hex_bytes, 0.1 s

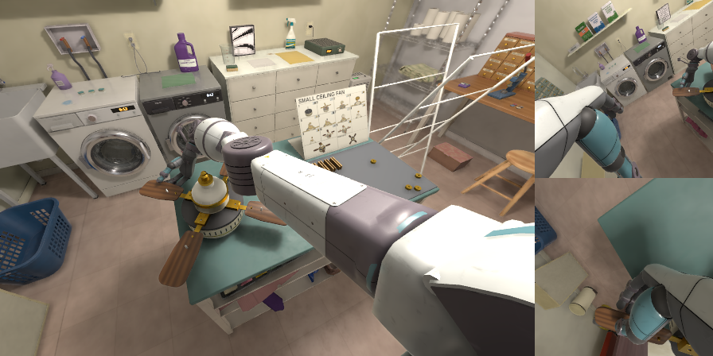R -412 591 543, -60 5 -80, 4 100 4, 19, tips 21 38 153, 34 76 154, 9 77 154. L -592 127 59, 0 100 0, 42 0 -91, 119, tips 21 14 152, 30 -130 154, 6 -130 154. Base. Head -25 46. Camera 685, 0 72 69, 100 0 0

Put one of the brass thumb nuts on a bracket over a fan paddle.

80E8027F87ED80F803D8280080080080080F805800800800800800800800800800000800800800800800800800800800800800800800800
